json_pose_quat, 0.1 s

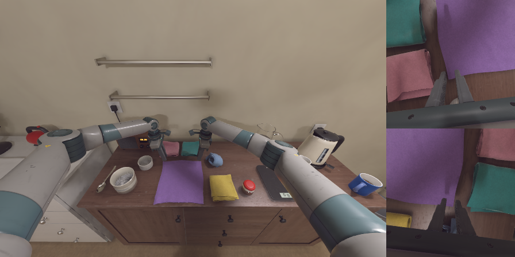R 723 -38 170, 0 17 -99, 100 0 0, 22. L 720 185 170, 0 -18 -98, -100 0 0, 22. Base. Head 0 35. Camera 146 1 802, 82 0 -58, 0 -100 0
{"right": {"position": [0.723, -0.038, 0.170], "rotation": [0.063, -0.703, -0.706, -0.060], "gripper": 0.022}, "left": {"position": [0.720, 0.185, 0.170], "rotation": [0.063, 0.705, -0.704, 0.061], "gripper": 0.022}, "base": [0.000, 0.000, 0.000], "head": [0.000, 0.610]}

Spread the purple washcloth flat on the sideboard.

{"right": {"position": [0.723, -0.037, 0.159], "rotation": [0.063, -0.704, -0.705, -0.060], "gripper": 0.035}, "left": {"position": [0.720, 0.184, 0.158], "gripper": 0.029}, "head": [-0.002, 0.610]}
